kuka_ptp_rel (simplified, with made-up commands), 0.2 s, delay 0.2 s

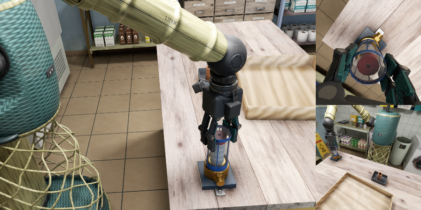R joints 141 29 19 99 -44 -55 84, 768 -315 1010, 0 0 -100, 85 52 0, 56. Torso joints 614. Camera 676 -893 1511, -9 82 -57, 100 7 -5

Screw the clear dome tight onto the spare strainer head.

PTP_REL {A1 0.28, A2 -0.76, A3 -0.75, A4 0.04, A5 1.01, A6 0.41, A7 4.67}
GRIP(43.9)
